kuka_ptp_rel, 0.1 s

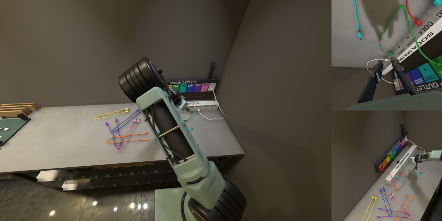R joints -41 48 -44 107 -13 14 76, 622 -72 165, 42 -48 -77, 76 65 2, 30. Torso joints 416. Base. Head -4 44. Camera 2 129 756, 72 -5 -69, -7 -100 0

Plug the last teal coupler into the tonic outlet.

PTP_REL {A1 -1.42, A2 1.59, A3 -0.93, A4 1.03, A5 1.89, A6 0.85, A7 2.85}
